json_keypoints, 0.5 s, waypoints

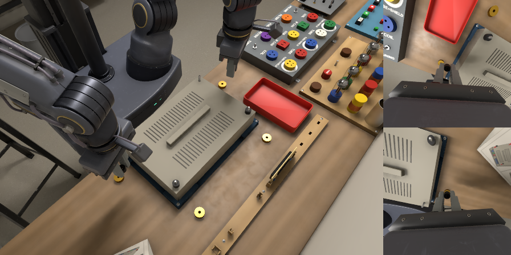R 367 -199 97, -1 0 -100, 33 -94 0, 15. L 370 192 97, 0 0 -100, 34 -94 0, 15. Base. Camera 664 -270 639, -39 39 -84, 74 67 -3
{"right": {"points": [367.9, -198.9, 216.8, 361.3, -182.3, 96.9, 372.8, -215.3, 96.8]}, "left": {"points": [370.3, 192.8, 216.6, 375.6, 175.8, 96.6, 363.9, 208.8, 96.5]}, "base": [0.0, 0.0, 0.000]}

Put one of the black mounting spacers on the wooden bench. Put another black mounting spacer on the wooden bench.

{"right": {"points": [377.7, -207.6, 134.6, 374.2, -193.4, 14.5, 381.4, -222.9, 14.7]}, "left": {"points": [380.6, 202.3, 134.0, 384.1, 186.3, 14.1, 376.7, 217.2, 14.0]}, "base": [-0.2, 0.1, 0.000]}
